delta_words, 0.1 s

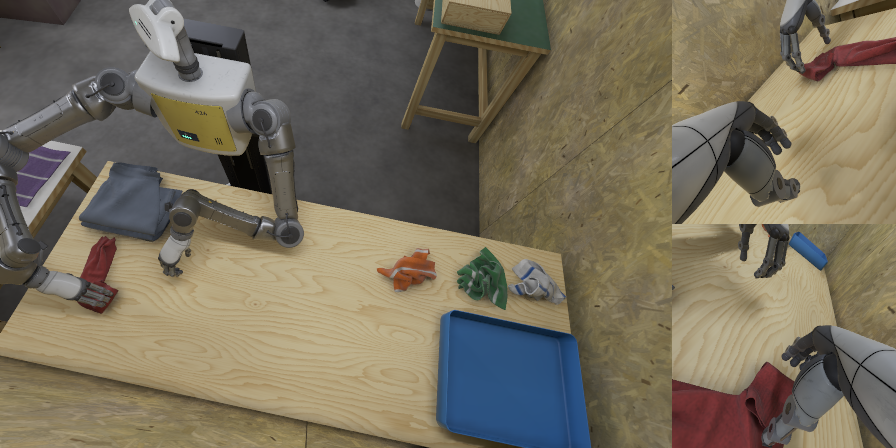R -723 1091 237, 0 100 0, 95 0 -31, 94, tips 10 -4 134, 25 106 136, 6 106 135, -12 106 132. L -456 1075 342, 1 100 0, 53 0 85, 43, tips 14 -21 134, 25 -80 135, 6 -81 135, -11 -81 131. Base. Camera 1150, 7 90 42, 100 -8 0

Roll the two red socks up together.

R right 2 down 26 away 1 tipaway 0 close 1t500501500i500500500m500500500r500500500 L right 0t500500500i500500500m500500500r500500500 B500500500
